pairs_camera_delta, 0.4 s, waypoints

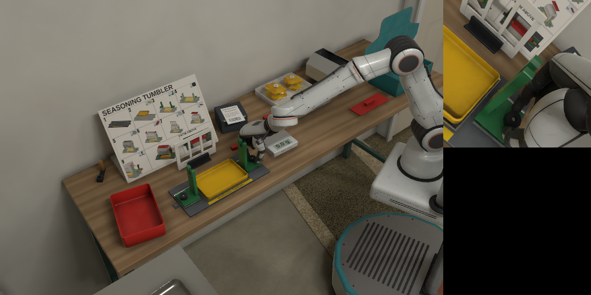R 121 36 1731, 6 75 65, -70 -43 57, 14, tips 21 42 176, 22 92 178, 9 62 100, -14 57 89, -31 58 80. Base. Camera 1218, -7 -75 -66

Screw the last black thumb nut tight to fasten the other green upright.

position x=+0 y=+0 z=+0 rotation rx=+0.0 ry=+0.1 rz=+0.0 grip=-7 thumb thumb_x=-20 thumb_y=+6 thumb_z=+0 index index_x=+20 index_y=-6 index_z=+0 middle middle_x=+0 middle_y=+0 middle_z=+0 ring ring_x=+0 ring_y=+0 ring_z=-1 little little_x=+1 little_y=+0 little_z=+0 | base forward=+0 left=+0 turn_left=+0.0
